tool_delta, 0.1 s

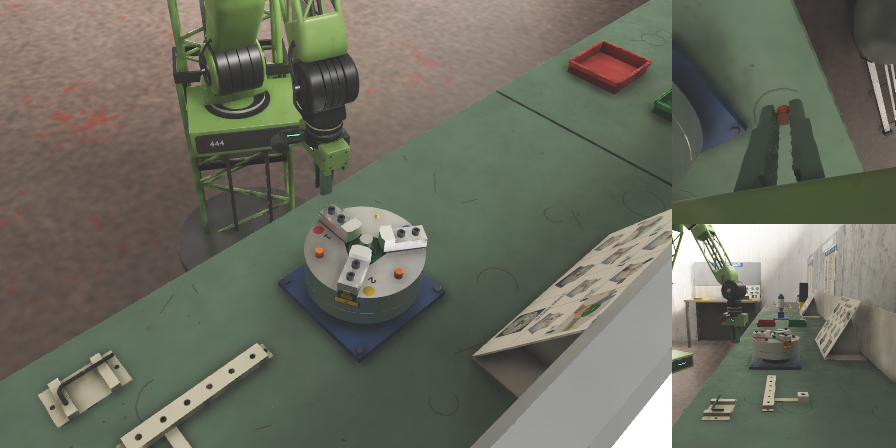R -6 773 837, 0 100 0, -46 0 89, 13. Base. Camera 838, 2 72 70, 100 -2 0

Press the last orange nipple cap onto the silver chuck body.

R491455458500500500488
